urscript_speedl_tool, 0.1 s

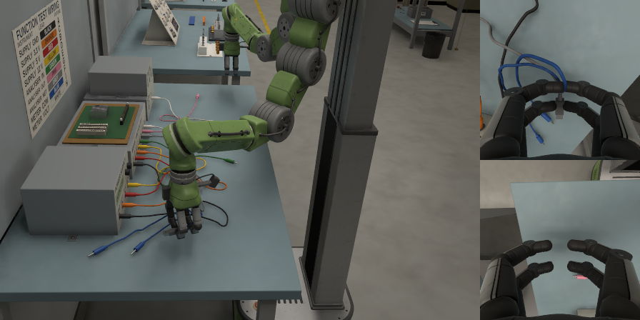R -7 695 1991, 0 100 0, 6 0 -100, 20, tips 19 -18 131, 18 18 131, -18 18 130, -18 -18 131. L -103 730 938, 0 100 0, 43 0 -90, 0, tips 18 8 130, 18 -2 126, -18 -12 132, -18 12 132. Base. Camera 781, 2 49 87, 100 -5 0

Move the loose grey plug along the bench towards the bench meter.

speedl(in_tool([0.000, 0.000, 0.000, 0.00, 0.00, 0.00]), a=5) # right
rq_move(214) # right
set_thumb([0.000, 0.000, 0.000]) # right
set_index([0.000, 0.000, 0.000]) # right
set_middle([0.000, 0.000, 0.000]) # right
set_ring([0.000, 0.000, 0.000]) # right
speedl(in_tool([-0.003, 0.008, -0.102, -0.01, -0.16, -0.26]), a=5) # left
rq_move(255) # left
set_thumb([0.000, 0.000, 0.000]) # left
set_index([0.000, 0.000, 0.000]) # left
set_middle([0.000, 0.000, 0.000]) # left
set_ring([0.000, -0.009, -0.007]) # left
set_base([0.000, 0.000, 0.00])
